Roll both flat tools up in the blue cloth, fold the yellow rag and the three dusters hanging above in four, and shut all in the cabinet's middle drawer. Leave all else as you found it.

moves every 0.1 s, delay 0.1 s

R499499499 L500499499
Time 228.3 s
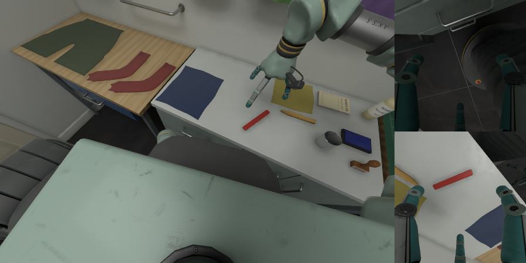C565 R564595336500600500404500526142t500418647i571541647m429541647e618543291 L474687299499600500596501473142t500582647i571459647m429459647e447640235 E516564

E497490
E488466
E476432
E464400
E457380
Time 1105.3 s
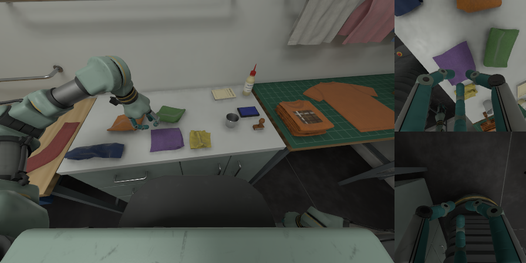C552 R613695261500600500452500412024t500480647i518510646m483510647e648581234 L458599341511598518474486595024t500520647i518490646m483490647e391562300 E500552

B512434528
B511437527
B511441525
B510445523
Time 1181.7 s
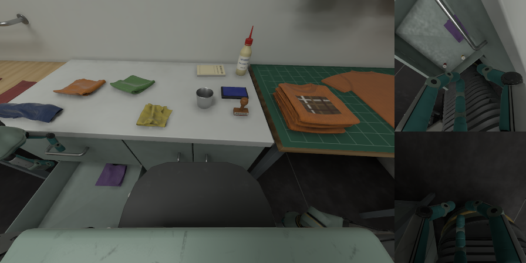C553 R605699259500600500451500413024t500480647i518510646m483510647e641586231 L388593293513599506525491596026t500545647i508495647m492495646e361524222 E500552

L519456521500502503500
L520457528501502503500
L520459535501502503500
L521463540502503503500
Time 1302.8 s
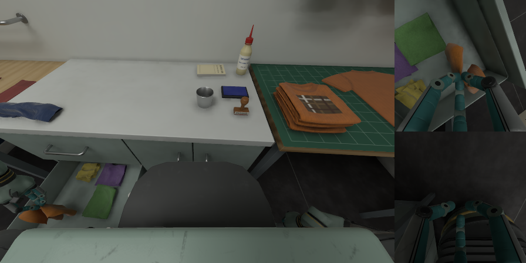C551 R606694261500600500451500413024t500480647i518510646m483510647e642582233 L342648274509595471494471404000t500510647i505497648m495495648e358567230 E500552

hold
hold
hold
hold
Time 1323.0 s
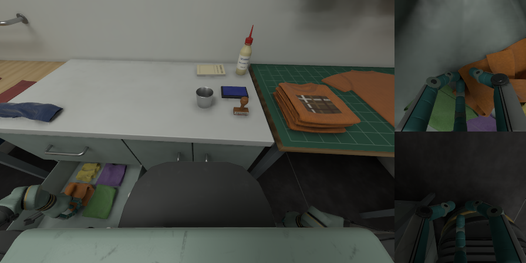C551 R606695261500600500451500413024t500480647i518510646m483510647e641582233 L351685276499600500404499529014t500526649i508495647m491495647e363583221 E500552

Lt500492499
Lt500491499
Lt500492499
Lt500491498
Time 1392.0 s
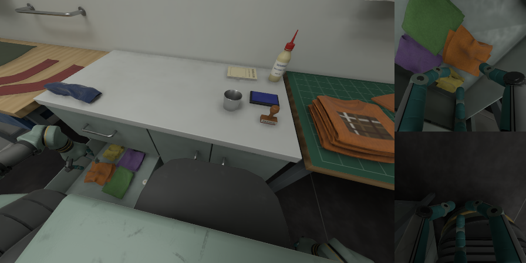C552 R610697235500600500434500425024t500480647i518510646m483510647e639584200 L362660321502600507436507423057t500549647i526485647m474485647e362577252 E519552

E578500
hold
hold
hold
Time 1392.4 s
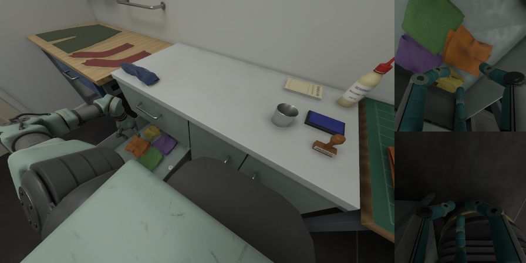C552 R605695194500600500411500454024t500480647i518510646m483510647e619583151 L407658367504600506412507452057t500549647i526485647m474485647e381575302 E534552

hold
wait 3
L500496498500501500500
L500493498500503500500
L500488496500506499500
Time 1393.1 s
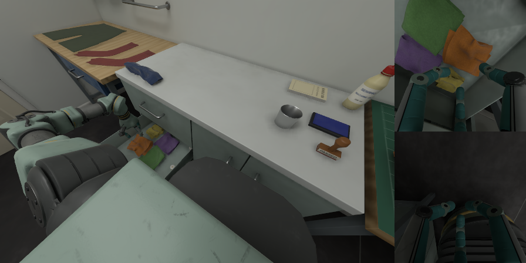C552 R604695191500600500410500457024t500480647i518510646m483510647e617583148 L410658369505600506411507455057t500549647i526485647m474485647e383575304 E534552

L500484495500508498500
L501478494500511497500
L501474493500513497500
L501469492500516497500
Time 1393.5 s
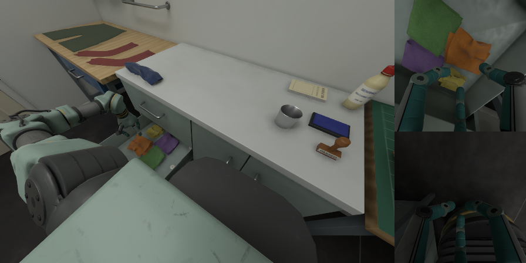C552 R604695191500600500410500457024t500480647i518510646m483510647e617583148 L410653367507600505407508463057t500549647i526485647m474485647e381573302 E534552

L502466491500517496500
L502464491500519496500e494498488
L502462491500520495500e495501489
L502462492500521495500e497502492
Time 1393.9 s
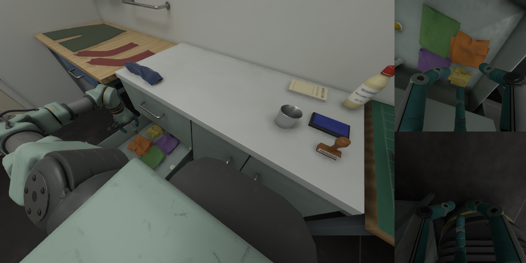C552 R604695191500600500410500457024t500480647i518510646m483510647e617583148 L411642365512599503402512482057t500549647i526485647m474485647e379571298 E534552

L503462493500522495500e498500495
L503463494501522497500e499499498
L504463496502522499500e500498501
L504464496503522500500e500496502
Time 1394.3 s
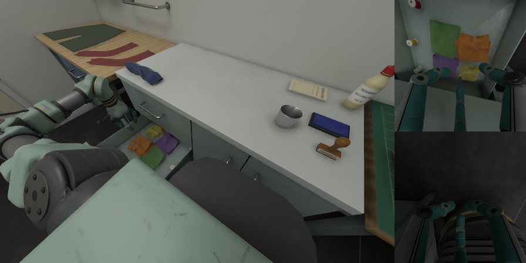C552 R604695191500600500410500457024t500480647i518510646m483510647e617583148 L412631363517599500402517505057t500549647i526485647m474485647e378571297 E534552

L505464497504522501500e500493504
L505465497504522501500e500493504
L505465497504522502500e500493504
L505466497504522501500
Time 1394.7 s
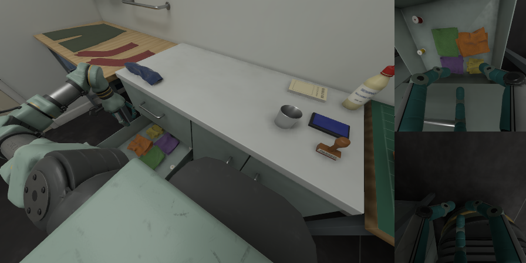C552 R604696191500600500410500457024t500480647i518510646m483510647e617583148 L413620362516599500406515530057t500549647i526485647m474485647e378570298 E534552

L505466498504522501500
L505467498504521501500e501492506
L506468498504521502500
L506468499504522502500
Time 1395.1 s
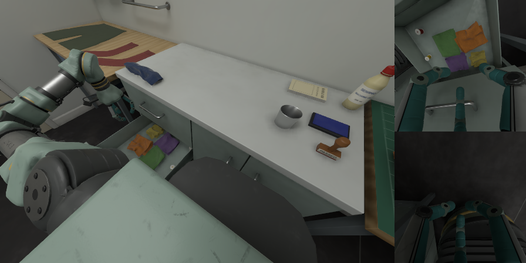C552 R604695191500600500410500457024t500480647i518510646m483510647e617583148 L415609362514599501416511552057t500549647i526485647m474485647e378567300 E534552

L505469499504522501500
L505469500504522501500e502490508
L505470500504522501500e503490509
L505470501504522501500
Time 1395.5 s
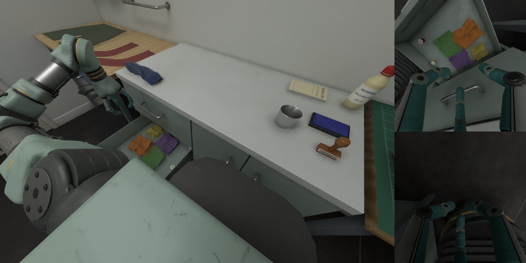C552 R604695191500600500410500457024t500480647i518510646m483510647e617583148 L416599362513599503431507572057t500549647i526485647m474485647e379563302 E534552

L504471501504522501500
L504471502504522502500
L504472503503521502500e505488512
L504471505503521503500
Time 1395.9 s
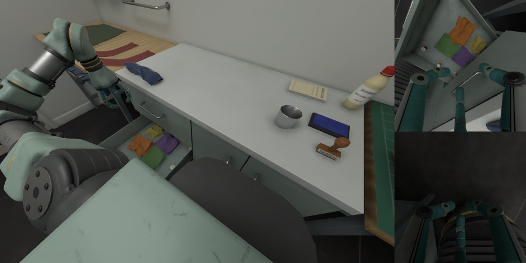C552 R604696191500600500410500457024t500480647i518510646m483510647e617583148 L418590362512599504451503587057t500549647i526485647m474485647e380559305 E534552

L505470507502522502500
L505469510502522503500
L506468513502522503500
L508468515502522503500
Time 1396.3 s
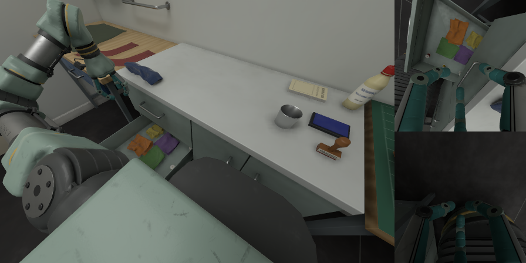C552 R604695191500600500410500457024t500480647i518510646m483510647e617583148 L419581365510599504473499596057t500549647i526485647m474485647e383553311 E534552

L509469517502522503500
L510472519502522503500
L510474520502522503500
L510477521502522503500
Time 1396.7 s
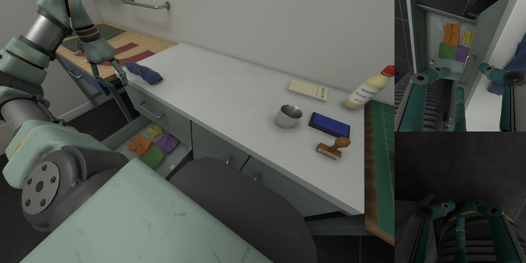C552 R604695191500600500410500457024t500480647i518510646m483510647e617583148 L422571371507600503497497600057t500549647i526485647m474485647e388547318 E534552

L510480522502522503500
L511484523502522503500e518479517
L511489523502521503500e517478515
L511493525501521503500e517478513
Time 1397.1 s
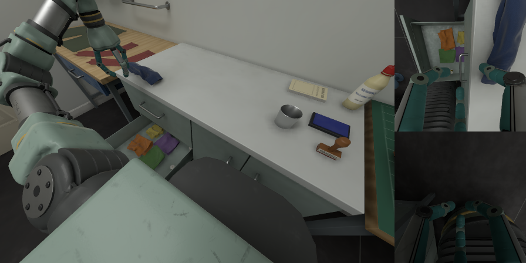C552 R604695191500600500410500457024t500480647i518510646m483510647e617583148 L425566378504600503522496598057t500549647i526485647m474485647e394541324 E534552

L510496526500520502500e519478514
L511499527499519502500e522479516
L511501527499517502500e523481516
L511502526499515502500e524483516
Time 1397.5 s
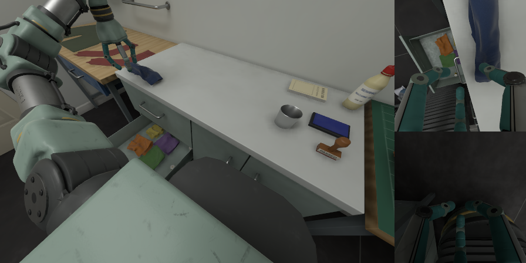C552 R604695191500600500410500457024t500480647i518510646m483510647e617583148 L428565387502600502543497590057t500549647i526485647m474485647e401534329 E534552

L510503524500514501500e522484514
L509503521500512501500
L507503517500510501500
L505502513500507501500
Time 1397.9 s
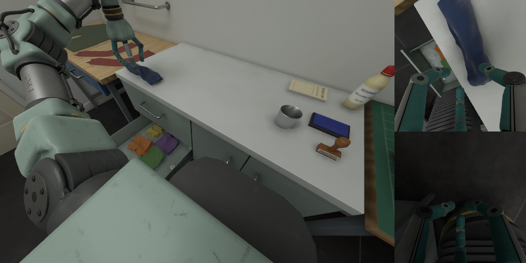C552 R604695191500600500410500457024t500480647i518510646m483510647e617583148 L432566395501600500557499582057t500549647i526485647m474485647e407529334 E534552

L504501508500505500500
L502500504
L501499501500501500500
hold
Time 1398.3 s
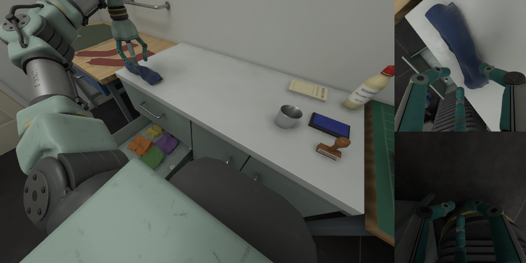C552 R604695191500600500410500457024t500480647i518510646m483510647e617583148 L433567398500600500561500579057t500549647i526485647m474485647e410528335 E534552

hold
hold
Lt500502501i502499501m498499501
Lt500510502i513493503m487493503
Lt500518503i529484504m471483504
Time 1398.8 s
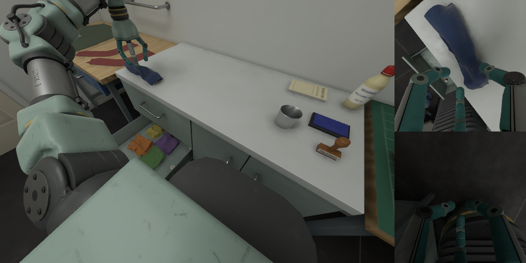C552 R604695191500600500410500457024t500480647i518510646m483510647e617583148 L433567398500600500561500579065t500552648i529483648m470483648e410528335 E534552

Lt500526500i538479500m462478500
Lt500521498i532482496m468482496
Lt500513497
Lt500507498i508495497
